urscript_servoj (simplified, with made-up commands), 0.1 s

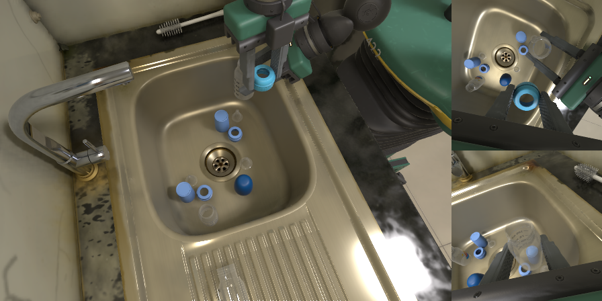R joints -24 27 19 129 75 -47 -34, 505 -21 213, 75 -16 -64, -21 -98 -1, 47. L joints -29 27 -15 82 4 75 115, 502 58 322, -3 6 -100, -98 -18 2, 45. Torso joints 549. Camera 642 338 711, -9 -38 -92, -96 28 -3
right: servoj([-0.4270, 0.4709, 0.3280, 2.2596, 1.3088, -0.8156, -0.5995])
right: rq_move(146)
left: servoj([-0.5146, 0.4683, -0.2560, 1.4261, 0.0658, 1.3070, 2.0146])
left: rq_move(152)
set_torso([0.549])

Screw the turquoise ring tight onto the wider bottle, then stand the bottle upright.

right: servoj([-0.4271, 0.4693, 0.3283, 2.2586, 1.3118, -0.8151, -0.6033])
right: rq_move(163)
left: servoj([-0.5137, 0.5232, -0.1294, 1.3264, 0.0145, 1.3415, 2.0302])
left: rq_move(162)
